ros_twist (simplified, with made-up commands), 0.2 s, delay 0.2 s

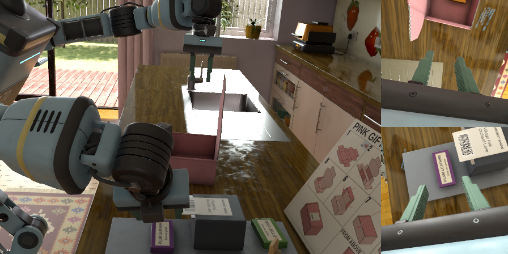R 540 -509 899, 11 64 -76, 99 -3 11, 57. L 644 68 1015, -2 -17 -98, -99 12 0, 36. Base. Camera 542 -1144 1270, 6 95 -32, 100 -5 7

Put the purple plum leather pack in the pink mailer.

right_twist: {linear: {x: 0.024, y: 0.055, z: -0.078}, angular: {x: 0.01, y: 0.27, z: 0.10}}
right_gripper: {position: 0.057}
left_twist: {linear: {x: 0.000, y: 0.000, z: 0.000}, angular: {x: 0.00, y: 0.00, z: 0.00}}
left_gripper: {position: 0.036}
cmd_vel: {linear: {x: 0.000, y: 0.000}, angular: {z: 0.00}}
